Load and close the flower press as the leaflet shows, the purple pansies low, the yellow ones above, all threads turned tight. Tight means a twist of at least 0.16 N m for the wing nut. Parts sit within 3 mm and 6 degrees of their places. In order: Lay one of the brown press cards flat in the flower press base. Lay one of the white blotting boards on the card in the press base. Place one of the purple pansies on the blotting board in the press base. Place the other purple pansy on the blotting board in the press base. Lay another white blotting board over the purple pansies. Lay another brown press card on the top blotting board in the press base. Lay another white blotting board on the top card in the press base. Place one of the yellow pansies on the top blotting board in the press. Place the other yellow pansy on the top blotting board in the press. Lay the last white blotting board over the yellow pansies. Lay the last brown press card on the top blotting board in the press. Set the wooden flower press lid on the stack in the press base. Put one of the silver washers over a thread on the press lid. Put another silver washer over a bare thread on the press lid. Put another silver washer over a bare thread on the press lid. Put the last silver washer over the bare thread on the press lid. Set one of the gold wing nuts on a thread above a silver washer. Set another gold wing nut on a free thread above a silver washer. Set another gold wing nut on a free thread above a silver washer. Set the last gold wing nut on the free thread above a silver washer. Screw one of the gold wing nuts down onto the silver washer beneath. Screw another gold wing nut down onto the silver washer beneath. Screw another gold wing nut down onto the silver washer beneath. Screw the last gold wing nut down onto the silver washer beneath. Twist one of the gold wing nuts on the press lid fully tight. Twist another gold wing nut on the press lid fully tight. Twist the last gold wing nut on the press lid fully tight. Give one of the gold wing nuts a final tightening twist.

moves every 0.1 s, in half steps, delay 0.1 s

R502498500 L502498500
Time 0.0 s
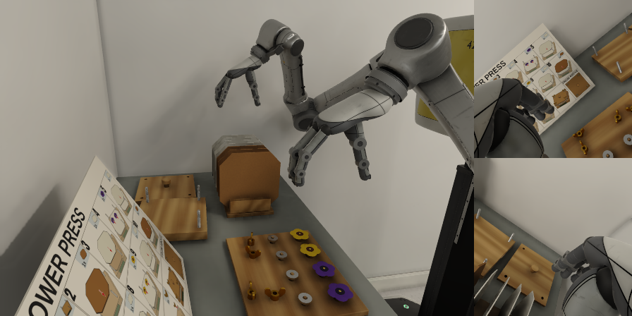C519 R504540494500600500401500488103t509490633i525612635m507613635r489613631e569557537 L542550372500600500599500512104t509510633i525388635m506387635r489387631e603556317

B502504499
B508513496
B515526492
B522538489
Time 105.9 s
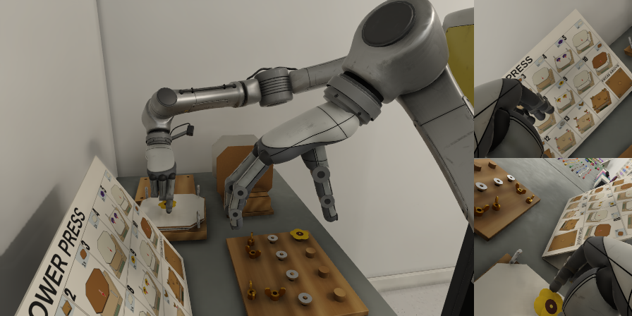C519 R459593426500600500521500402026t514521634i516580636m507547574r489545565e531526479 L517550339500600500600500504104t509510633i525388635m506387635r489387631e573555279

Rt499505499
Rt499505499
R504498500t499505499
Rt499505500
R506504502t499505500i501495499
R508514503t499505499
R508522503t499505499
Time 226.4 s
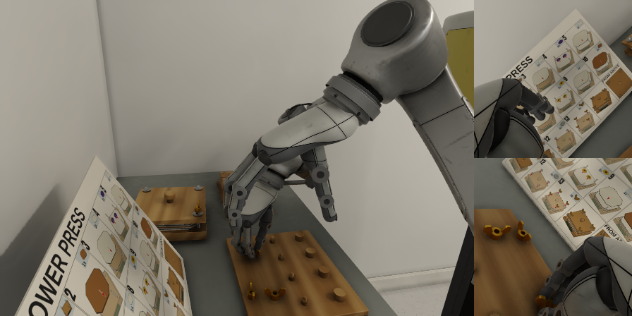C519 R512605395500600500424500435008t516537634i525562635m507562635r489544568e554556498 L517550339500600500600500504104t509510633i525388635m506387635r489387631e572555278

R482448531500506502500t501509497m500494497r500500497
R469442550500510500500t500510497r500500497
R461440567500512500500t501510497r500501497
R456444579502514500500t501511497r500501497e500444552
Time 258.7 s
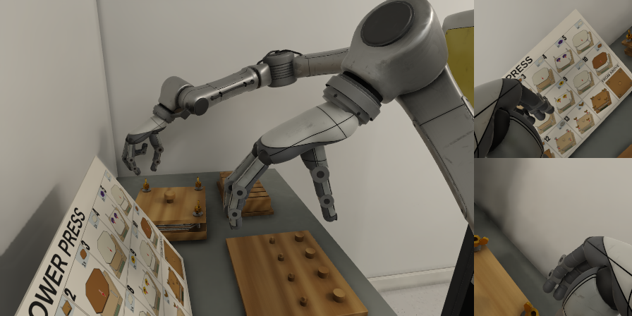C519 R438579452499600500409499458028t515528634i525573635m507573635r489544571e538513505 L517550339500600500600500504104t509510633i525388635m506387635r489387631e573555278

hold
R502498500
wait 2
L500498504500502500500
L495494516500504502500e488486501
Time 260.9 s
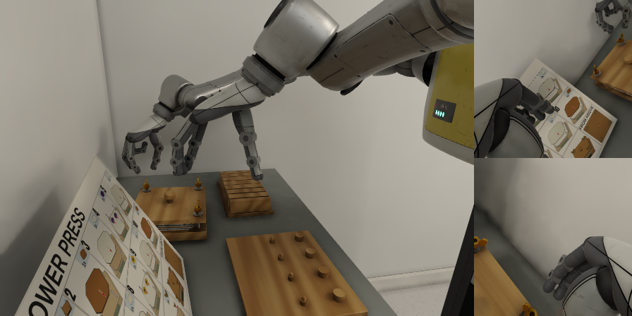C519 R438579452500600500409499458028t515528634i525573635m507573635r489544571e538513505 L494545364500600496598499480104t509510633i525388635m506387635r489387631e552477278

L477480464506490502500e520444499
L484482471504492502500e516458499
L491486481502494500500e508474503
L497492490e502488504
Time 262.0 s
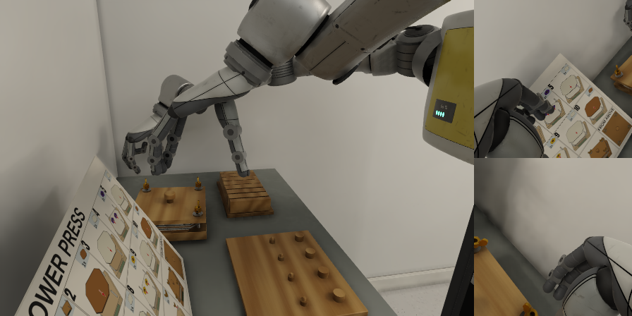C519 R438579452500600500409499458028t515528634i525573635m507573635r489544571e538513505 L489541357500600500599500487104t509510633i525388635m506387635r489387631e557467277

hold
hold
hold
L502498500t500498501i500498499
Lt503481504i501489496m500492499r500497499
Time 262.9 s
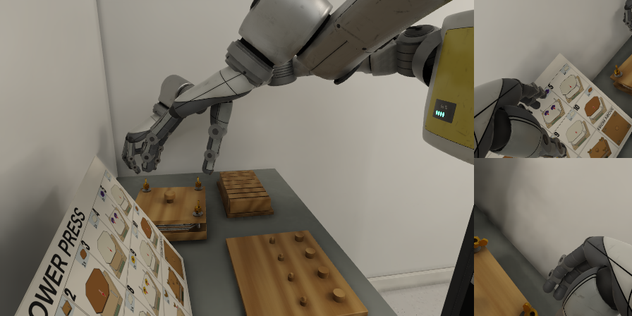C519 R438579452500600500409499458028t515528634i525573635m507573635r489544571e538513505 L490541357500600500599500487055t524422623i528354614m505348622r484362621e557467277

Li501494494m499487488
Lt502492491i499498498m500498498r499498498
Lt500502498i493519517m499519514r500508507
Lt497518499i490554530m499570523r502549522
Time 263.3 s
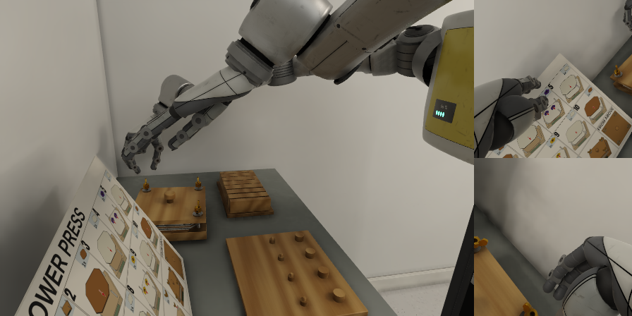C519 R438579452500600500409499458028t515528634i525573635m507573635r489544571e538513505 L490541357500600500599500486034t530397602i526352613m504342617r482350612e557467277

Lt494538493i493585525m501605490r505593500
Lt494546486i497573508m503586451r507592459
Lt497530482i501545498m502540450r505551443
Li501521496
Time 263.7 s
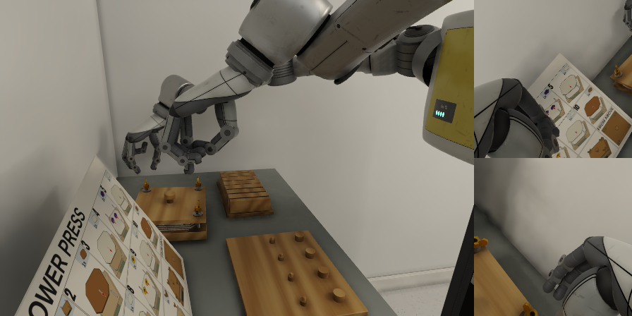C519 R438579452500600500409499458028t515528634i525573635m507573635r489544571e538513505 L490541357500600500599500487000t523446592i518439637m506452587r489456584e557467277

Lt500506495i500507498m500501494
Lt500503497i500505498r500500497
Rt500502500i501503501 Lt500503498i500503499
Rt502512500i502520501m500512503r500499505 Li500502499
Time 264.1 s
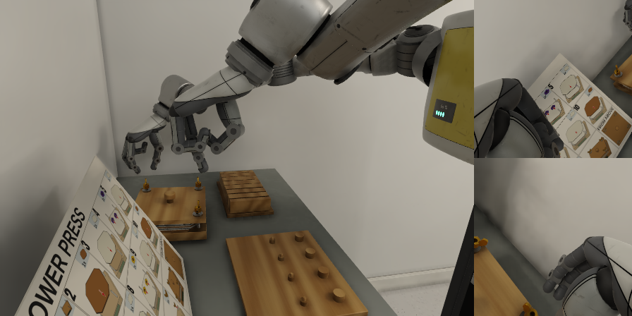C519 R438579452500600500409499458028t515529634i526574636m507573635r489544571e538513505 L490541357500600500599500487000t523452587i519448634m506453581r489456572e557467277

Rt507541492i503551492m500539504r499506532 Li500502500
Rt512562477i502564479m499571490r495547557
Rt513560468i501555471m498567479r488600534
Rt508536475i500527481m498548472r490598500 Li500499500
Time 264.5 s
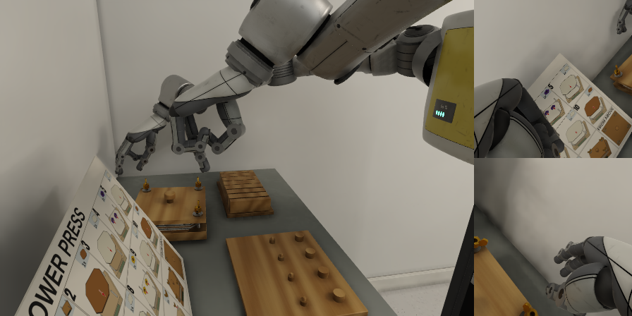C519 R438579452500600500409499458038t527589616i529643617m506644629r480595631e538513505 L490541357500600500599500487000t522453587i519450634m506453581r489456572e557467277

Rt503514488i500509491r500561476
Rt500499500i499501499m499503497r503513491
Rt499493504i493481516m499479515r503495504 Li500502500
Rt497480500i490446529m499429522r503456520
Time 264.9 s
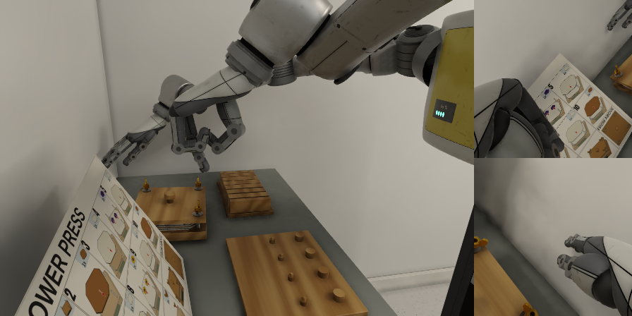C519 R438579452499600500409499458035t529600605i526647614m504656619r481648613e538513505 L490541357500600500599500486000t522453587i519449634m506453581r489456572e557467277

Rt495463490i491416524m501397487r506410500 Li500501500
Rt494454482i497426507m503416450r508408461 Li500498501
Ri501459498m501462450r506446446
Rt500490487i501484497 Li500499500
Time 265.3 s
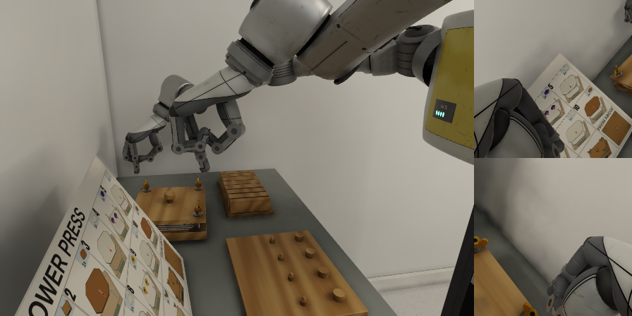C519 R438579452500600500409499458000t522551593i518559636m506548587r489545586e538513505 L490541357500600500599500486000t522453587i519449634m506453581r489456572e557467277

Rt500498496i500495499m501499494
Rt500499498i500498499r500500494
Ri500497499 L500500506500502502500i499498501
R504498500496500504500t500499498m500500499 L495504518502504502500
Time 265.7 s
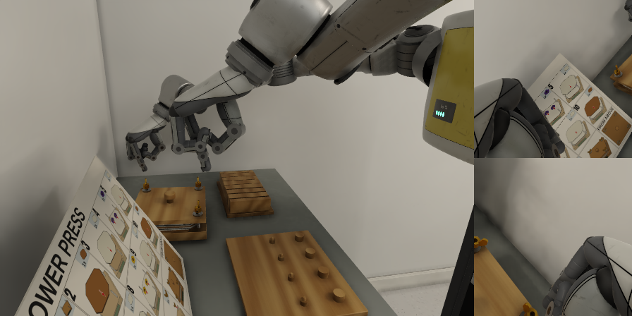C519 R438579452500600500409499458000t522548589i518552635m507547581r489543572e538513505 L489541358500600500599500486000t522453587i519450634m506453581r489456572e557467277

R504498502493500509500t500499498i500499500 L489512537502506504500
R504500506487500513500 L480520556504508506500
R504500506483498517500 L473528572507512508500
R504502506481500521500 L468532584507514510500e448542552
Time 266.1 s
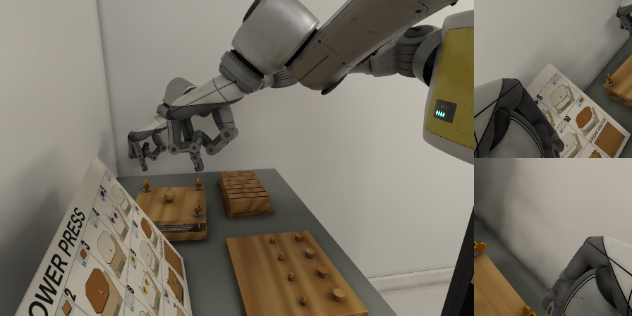C519 R438579452491599492410488458000t522548587i519552634m507547580r489543572e542516510 L485546369497600503598504480000t522453587i519449634m506453581r489456572e550472283

R506502506482500523500 L466536591507516512500e446548560
R508502505483500521500 L466538591509516511500e450556560
R506502504487500515500 L466540589509516511500e454564559
R504500500491500511500 L466542587509516511500e458566561
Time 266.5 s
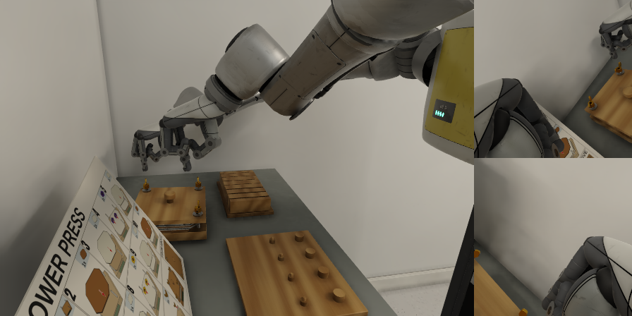C519 R438580453477595481413471460000t522548587i519552634m507547580r489543572e548524515 L477554388491599508595511469000t522453587i519449634m506453581r489456572e539482296

R504500498492500507500 L466546585509516511500e462570563
L468546584509516511500e468572560
R502498498 L468546584509516511500e472574562
L468548584509516511500e475576570
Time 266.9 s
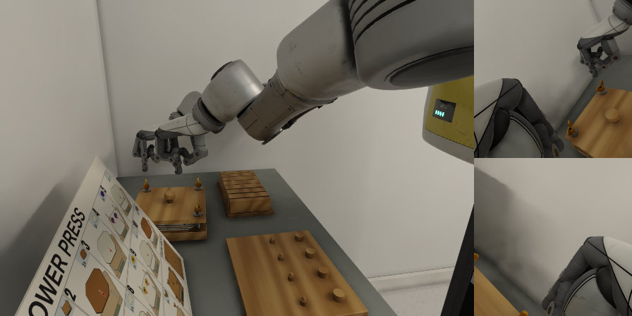C519 R438580453474594478414467461000t522548587i519552634m507547580r489543572e550527516 L469564407486598515589519459000t522453587i519449634m506453581r489456572e533495309

L466550585509514511500e483580569
L468552582509514511500e487584573
L471554576509514511500e493582571
L473548566509514511500
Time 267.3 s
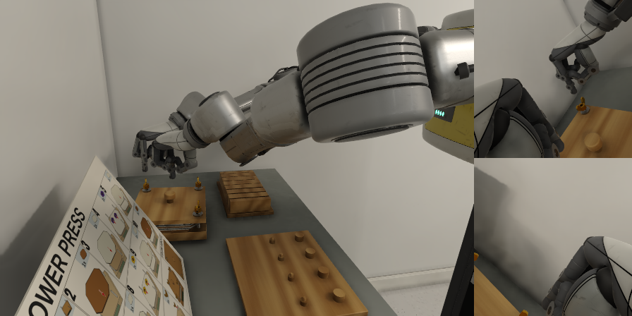C519 R438580453474594478414467461000t522548587i519552634m507547580r489543572e550527516 L462575425481596522583527451000t522453587i519449634m506453581r489456572e530510323

L480538552507512510500
L486526535505508508500
L493518519
L498518506
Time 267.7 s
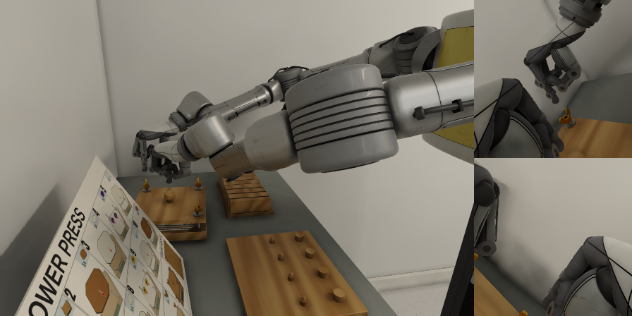C519 R438580453474594478414467461000t522548587i519552634m507547580r489543572e550527516 L458582434478594526579532447000t522453587i519449634m506453581r489456572e530520331

L502520500
L502520498
L502516498
L502514498
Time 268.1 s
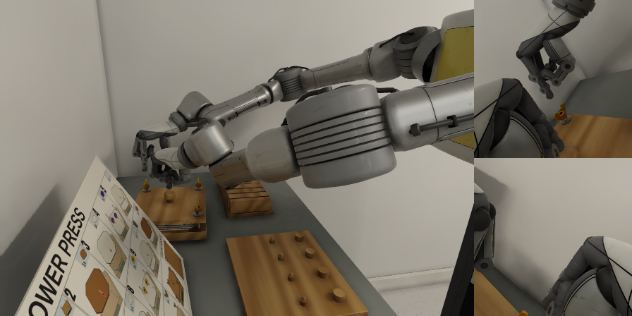C519 R438580453474594478414467461000t522548587i519552634m507547580r489543572e550527516 L458586434478594526578533447000t522453587i519449634m506453581r489456572e531524333

L502508498
hold
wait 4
R504498496 L502498496
hold
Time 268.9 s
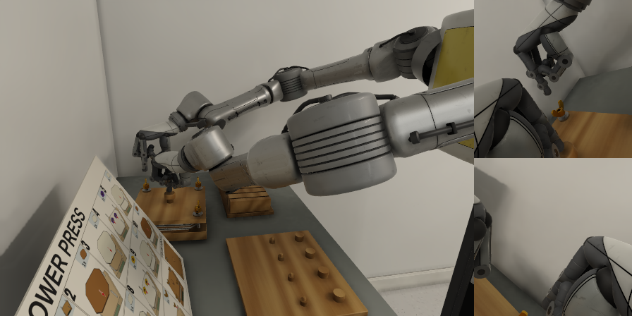C519 R438580453474594478414467461000t522548587i519552634m507547580r489543572e550527516 L458588434478594526578533447000t522453587i519449634m506453581r489456572e532525333

hold
hold
L504500498
L504504498
L502510498
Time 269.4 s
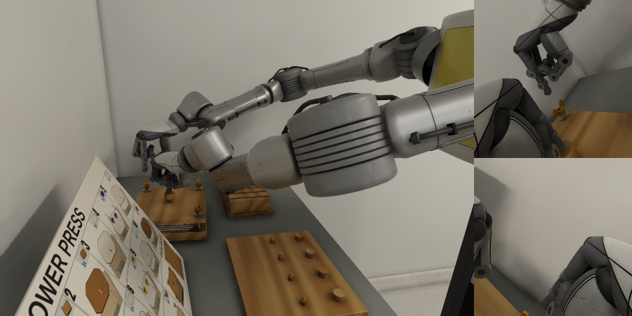C519 R438580453474594478414467461000t522548587i519552634m507547580r489543572e550527516 L458588434478594526578533447000t522453587i519449634m506453581r489456572e532526333

L502514498
R502498498 L502516498
L502518498
L502520498
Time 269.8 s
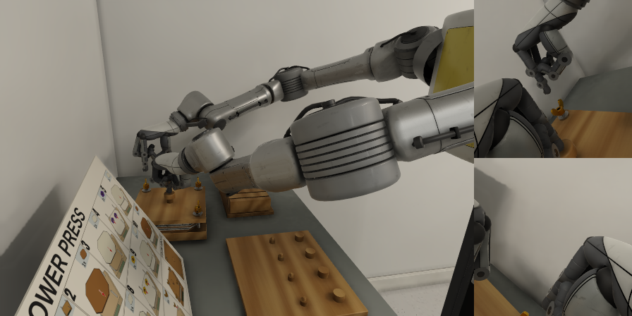C519 R438580453474594478414467461000t522548587i519552634m507547580r489543572e550527516 L458588434477594527578534448000t522453587i518447635m506453581r489456572e532527333

hold
hold
hold
R490508499 Li500502499
R480518497
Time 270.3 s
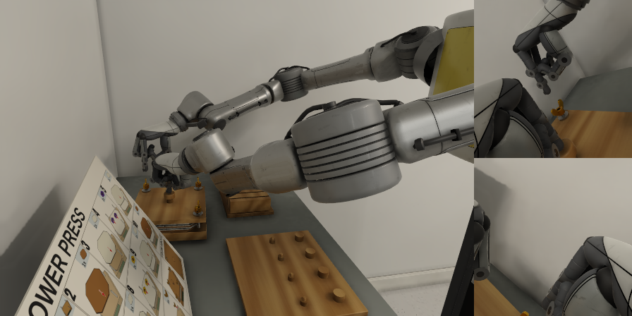C519 R438580453474594478414467461000t522548587i519552634m507547580r489543572e549527515 L458588434477594527578534448000t522453587i518447635m506453581r489456572e532528333

R474530498 L500522498i501503499
R476540498 Li500501500
R486542499 L502520498
R496536500 Li500504499
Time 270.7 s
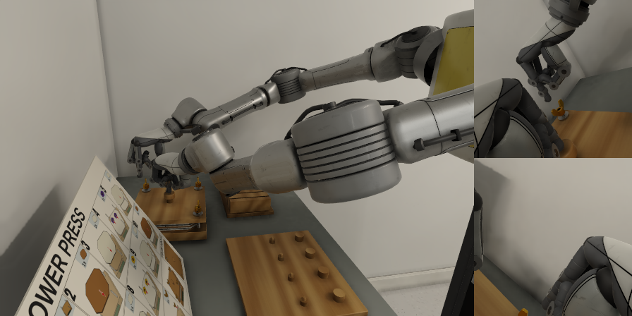C519 R433587452475594477414467461000t522548587i519552634m507547580r489543572e545529509 L458588434477594527578534448000t522453587i518447635m506453581r489456572e532528333

R507520508 Li501503499
R513508515
R513502519
R513500519 Li500503499
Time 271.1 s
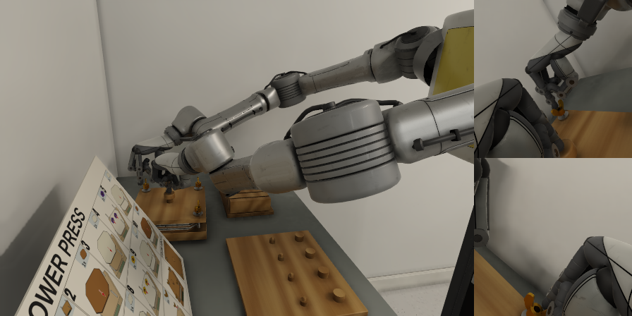C519 R434591455474594478414467461000t522548587i519552634m507547580r489543572e547531511 L458588434477594527578534448000t522453587i519448635m506453581r489456572e532528333

R517500515
R525500510 Li500504499
R530500500
R527500488i501496499
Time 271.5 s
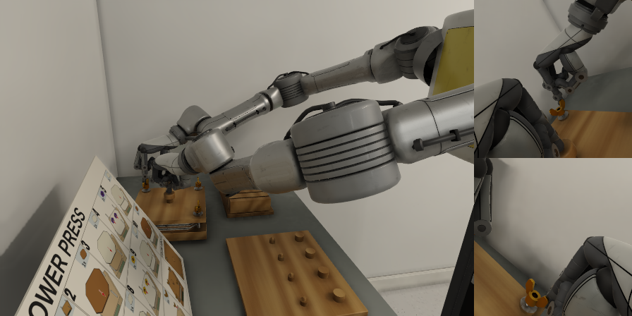C519 R438591458474594478414467462000t522548587i518554635m507547580r489543572e551532515 L458588434477594527578534448000t522453587i518448635m506453581r489456572e532528333

R522500474
R514500467i501496499
R505500464i500496499
R497500462
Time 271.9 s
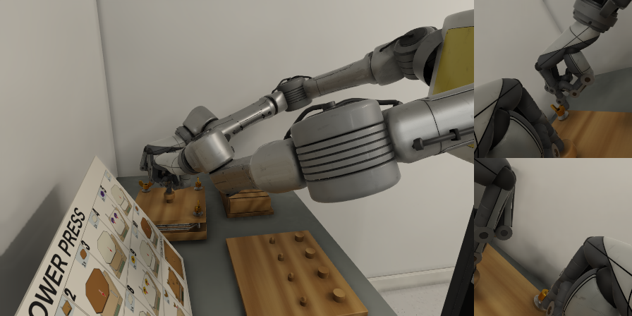C519 R442591454474594478414467462000t522548587i519550634m507547580r489543572e553536514 L458588434477594527578534448000t522453587i518448635m506453581r489456572e532528333

R487498465 Li501504498
R480498471
R475498484i499503501 Li501506498
R472500496i499504502
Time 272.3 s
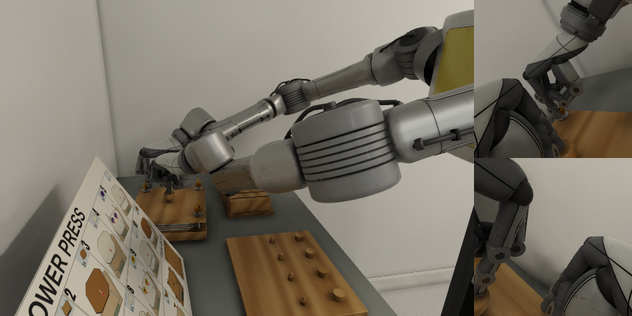C519 R439591448474594478414467461000t522547587i519547633m507547580r489543572e549537510 L458588434477594527578534448000t522453587i519447635m506453581r489456572e532528333

R475500510i499506502 Li501508497
R479498520 Li501505498
R488498529
R494498534i499504501
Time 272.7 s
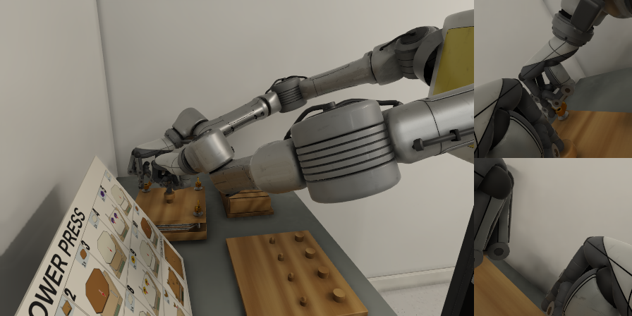C519 R434591450474594477414467461000t522547587i519549634m507547580r489543572e546533508 L458588434477594527578534448000t522453587i519448635m506453581r489456572e532528333

R505500536
R514500533i499505502
R524502524i499505502
R529502514
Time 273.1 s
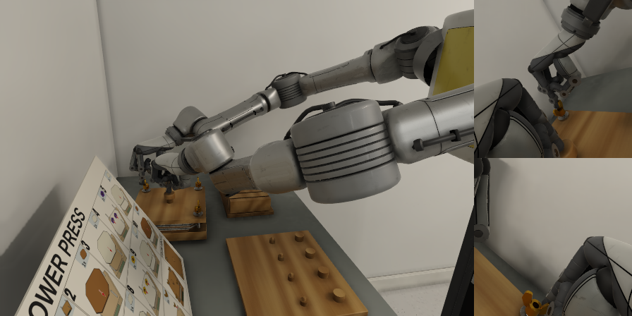C519 R435591456474594478414467461000t522547587i518554635m507547580r489543572e549532512 L458588434477594527578534448000t522453587i519448635m506453581r489456572e532528333

R530502500i500499500
R527500490i500499500
R523500478i500497499 Li501506497
R516500469i500496499
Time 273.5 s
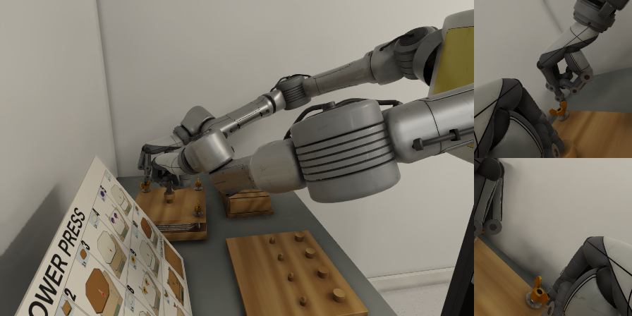C519 R441591457474594478414467462000t522547587i517560637m507547580r489543572e553535516 L458588434477594527578534448000t522453587i519448634m506453581r489456572e532528333

R507500457500498500500i501495499e491510483
R500500450i501496499e482508475 Li500504499
R487500461i501496499e478504472 Li502509496
R480500471e476500470 Li501507497
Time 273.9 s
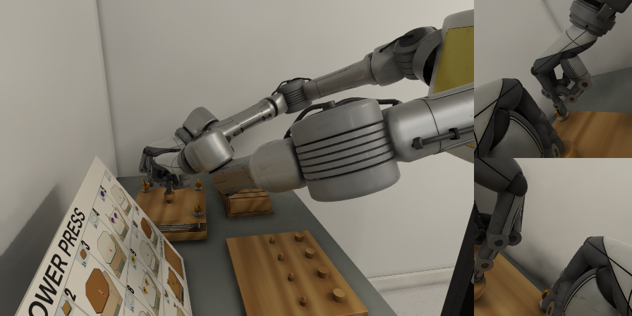C519 R441592450474594478414467461000t522547587i519551634m507547580r489543572e551537512 L458588434477594527578534448000t522453587i519448634m506453581r489456572e532528333

R475500486e476492474 Li502510496
R474500496i499503501 Li501508497
R474498508 Li502510496
R479498518i499505502 Li502512495
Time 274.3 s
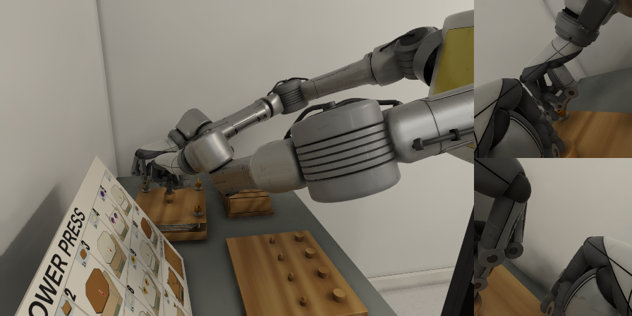C519 R436592447474594478414467461000t522547587i520546632m507547580r489543572e547535508 L458588434477594527578534448000t522453587i519449634m506453581r489456572e532528333

R486498529 Li502512494
R494500534i499505502
R506500534i499506502 Li502513494
R514500529i499503501
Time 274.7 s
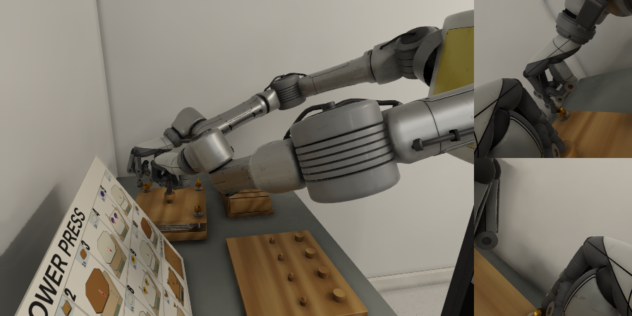C519 R434592453474594478414467461000t522547587i518553635m507547580r489543572e547532510 L458588434477594527578534448000t522453587i519450634m506453581r489456572e532527333

R513500517
Li503513494
R504500500 Li503512494
Ri500497499
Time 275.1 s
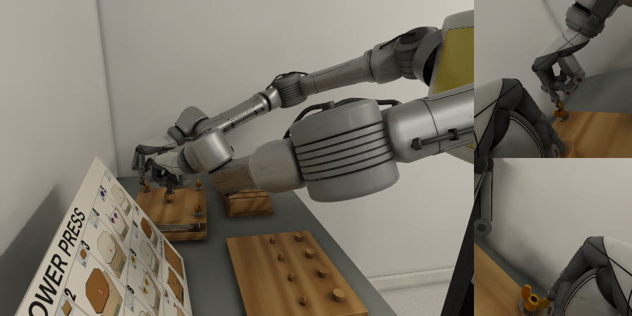C519 R435592456474594478414467461000t522547587i518557636m507547580r489543572e548531512 L458588434477594527578534448000t522453587i519451633m506453581r489456572e532527333

Ri500496499
R510500501 Li503513494
R521500507
R528500504i501495498
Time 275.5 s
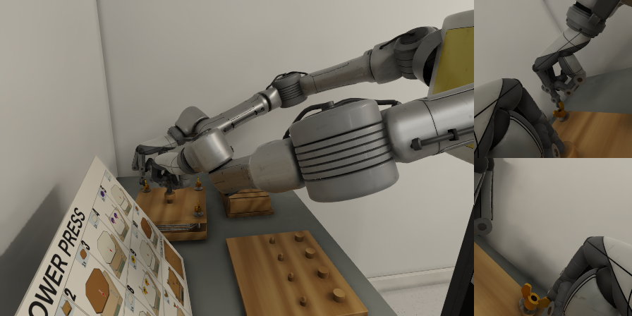C519 R436592457474594478414467461000t522547587i518556636m507547580r489543572e550532513 L458588434477594527578534448000t522453587i519451633m506453581r489456572e532527333

R528498494i501494498 Li502512495
R525498480i501494498 Li502511495
R518498471 Li502510495
R509500463
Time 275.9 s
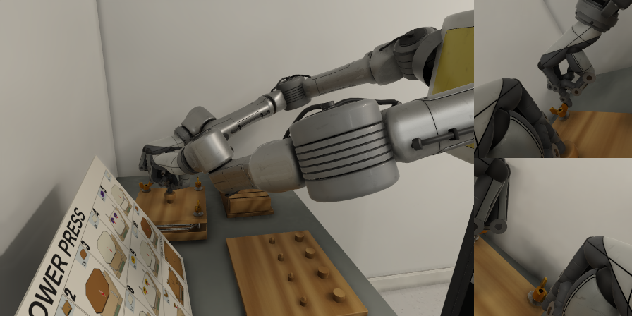C519 R441592456474594478414467461000t522547587i519549634m507547580r489543572e553536515 L458588434477594526578534448000t522453587i520452633m506453581r489456572e532527333

R501500462 Li501509496
R491500465i500499500 Li502511495
R482500469
R477498482i500501500 Li501509496
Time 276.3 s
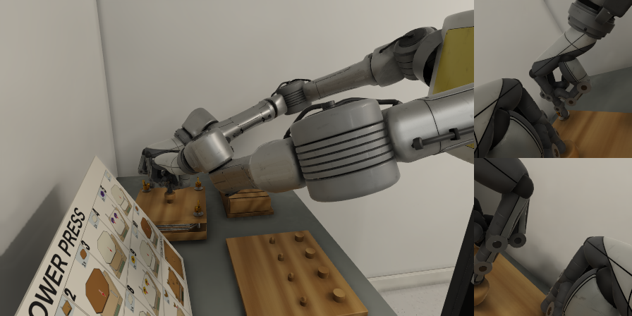C519 R441592449474594478414467461000t522547587i520546633m507547580r489543572e551538511 L458588434477594527578534448000t522453587i519452633m506453581r489456572e532527333

R473498492i499504501
R474500504i498507503 Li501508496
R477500516i498509504 Li501507496
R484500525
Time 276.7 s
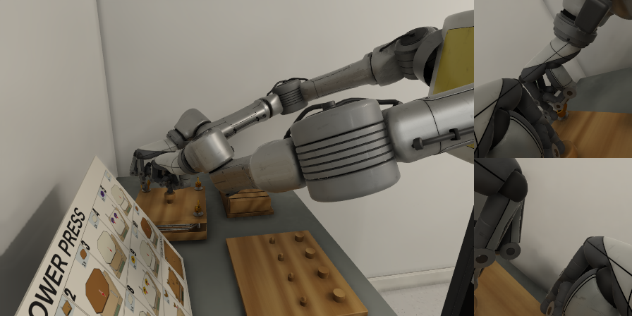C519 R435592448474594478414467461000t522547587i519548633m507547580r489543572e547535508 L458588434477594527578534448000t522453587i519452633m506453581r489456572e532527333

R490498533 Li502510496
R501498536i499504501 Li502509496
R511500535 Li502511495
R520500527 Li500507496
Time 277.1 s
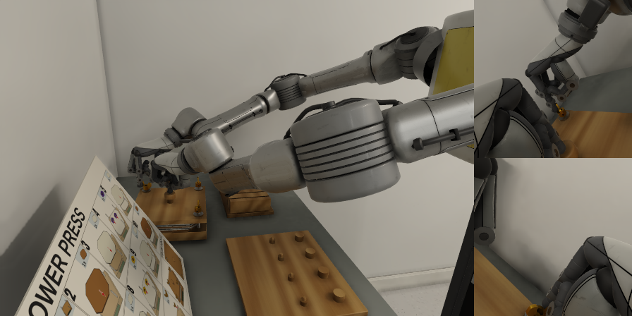C519 R434592454474594478414467461000t522547587i518553635m507547580r489543572e547532510 L458588433477594527578534448000t522453587i521452633m506453581r489456572e532527333

R527500520 Li501509496
R530502506 Li502509496
R530500492
R525500480 Li498504497
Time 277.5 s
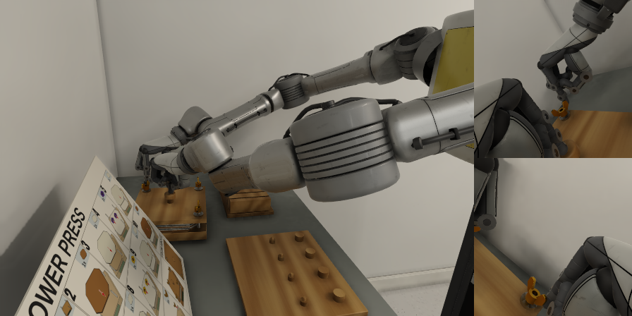C519 R439592457474594478414467461000t522547587i518554635m507547580r489543572e552534515 L457588433477594526578534448000t522453587i523457631m506453581r489456572e532527333

R520500473 Lt500499500i498504498
R510500465i500501500 Li498502499
R501500460i500501500 Li498501499
R491500461 Li498499500
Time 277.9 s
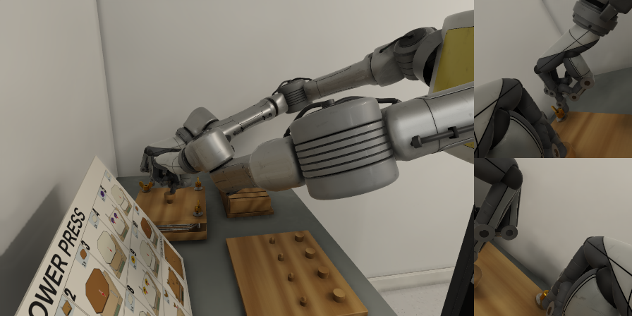C519 R442592453474594478414467461000t522547587i519550634m507547580r489543572e553538514 L458588435478594526578533447000t522453587i520457631m506453581r489456572e532527333

R482500467i499503501 Li499500500
R476500480 Li498499500
R473500490e474484476 Li498499500
R476498500i499505502 Li498498500
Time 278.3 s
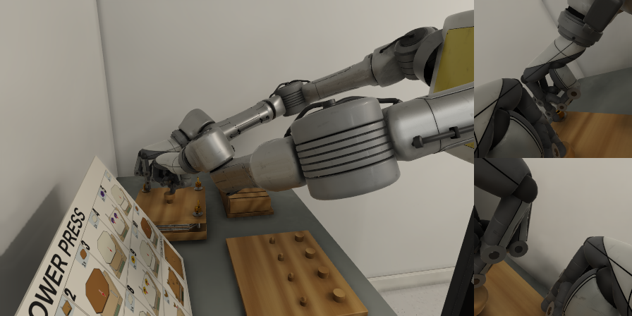C519 R438592447474594478414467461000t522547587i519549633m507547580r489543572e549537509 L459588434478594527578534447000t522452587i520456631m506453581r489456572e532527333

R484498507i499506502
R493500509
hold
Ri499504501 Li498500500
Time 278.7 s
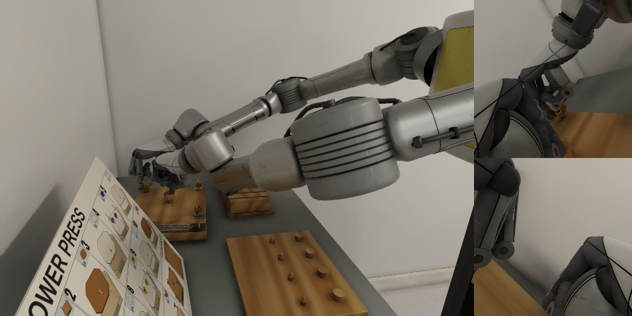C519 R435592449474594478414467461000t522547587i519552635m507547580r489543572e547535508 L458588434478594527578534447000t523452587i520455631m506453581r489456572e532527333

hold
Ri499503501 Li499501500
Li499502500
R498500502 Li499502499
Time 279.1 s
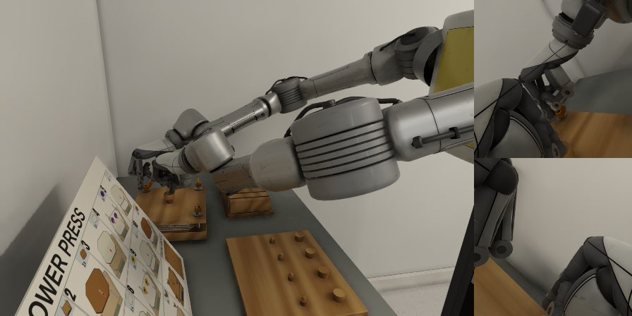C519 R435592449474594478414467461000t522547587i518552635m507547580r489543572e547535508 L458588434478594527578534447000t523452587i520456631m506453581r489456572e532527333

R496500504
R496500506
R496500506i499502500
R497500508i500501500
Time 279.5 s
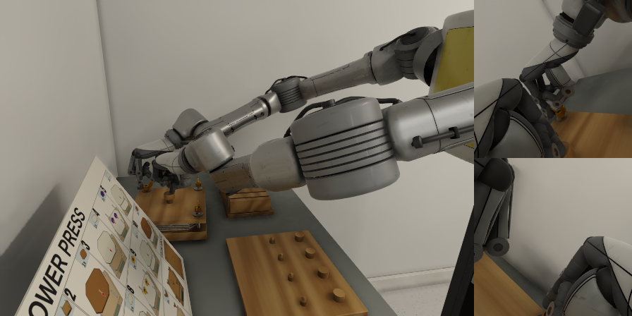C519 R435592450474594478414467461000t522547587i518553635m507547580r489543572e547534508 L458588434478594527578534447000t523452587i520456631m506453581r489456572e532527333

R499500508i500501500 Li500502499
R501500508 Li500503499
R501500508i499500500
R501500508 Li500503499
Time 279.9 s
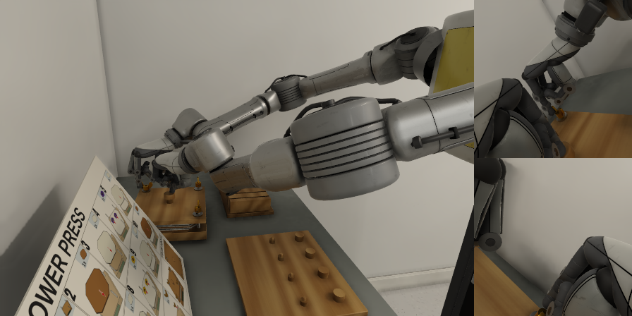C519 R434592452474594478414467461000t522547587i518554635m507547580r489543572e547533509 L458588434478594527578534447000t523452587i520456631m506453581r489456572e532527333

R501500508i500499500
R501500508
R503500508
R503500510 Li500502499
